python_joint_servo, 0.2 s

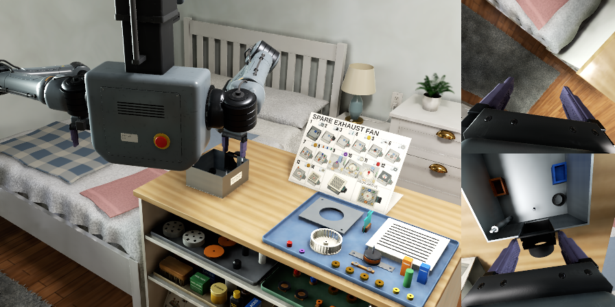R joints 106 6 -147 77 -38 26 -172, 575 -132 96, 1 0 -100, 38 92 1, 78. L joints 104 83 -110 128 -84 -3 -46, 331 401 181, 1 0 -100, 0 -100 0, 94. Torso joints 491. Base. Camera -1273 -488 1004, 88 18 -44, 20 -98 2
right.servo_j([1.845, 0.099, -2.558, 1.339, -0.659, 0.452, -2.996])
right.gripper.move(0.078)
left.servo_j([1.809, 1.452, -1.921, 2.234, -1.459, -0.053, -0.800])
left.gripper.move(0.094)
torso.move(0.491)
base.move(0.000, 0.000, 0.000)

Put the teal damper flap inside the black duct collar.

right.servo_j([1.922, 0.136, -2.538, 1.411, -0.691, 0.466, -2.965])
left.servo_j([1.808, 1.452, -1.921, 2.235, -1.459, -0.053, -0.799])
